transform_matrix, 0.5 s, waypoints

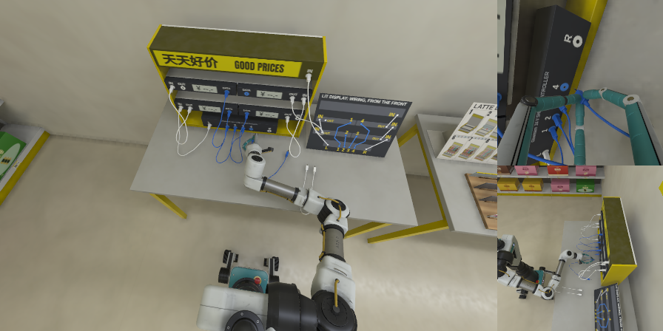R 766 70 52, 82 13 -56, -57 20 -80, 5, tips 0 -4 197, 12 5 199, -8 4 199. Base. Camera 148 4 960, 45 7 -89, 14 -99 0
matrix: -0.011 -0.571 0.821 0.766 -0.971 0.201 0.127 0.070 -0.238 -0.796 -0.556 0.052; gripper: 0.005; thumb: 0.000 -0.004 0.197; index: 0.012 0.005 0.199; middle: -0.008 0.004 0.199
base: 0.000 0.000 0.000

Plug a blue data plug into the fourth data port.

matrix: 0.008 -0.563 0.826 0.792 -0.967 0.207 0.150 0.086 -0.256 -0.800 -0.543 0.051; gripper: 0.013; thumb: 0.000 0.007 0.193; index: -0.013 -0.005 0.188; middle: 0.016 -0.007 0.188
